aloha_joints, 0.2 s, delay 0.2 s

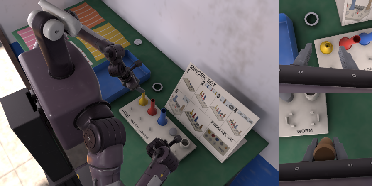R joints -32 40 6 134 -67 -56 88, 315 -250 133, 34 4 -94, 11 -99 0, 32. L joints 51 56 -82 127 -53 -55 125, 415 140 165, 52 -8 -85, -19 -98 -2, 59. Torso joints 874. Base. Camera -35 -603 1267, 31 51 -80, 85 -53 -1
[0.894, 0.985, -1.427, 2.217, -0.926, -0.966, 2.180, 0.53, -0.558, 0.705, 0.113, 2.337, -1.174, -0.978, 1.536, 0.29, 0.874, 0.000, 0.000, 0.000]

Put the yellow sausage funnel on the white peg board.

[1.011, 0.914, -1.348, 1.998, -1.156, -0.629, 2.004, 0.62, -0.560, 0.705, 0.115, 2.339, -1.174, -0.978, 1.535, 0.24, 0.874, 0.000, 0.000, 0.000]
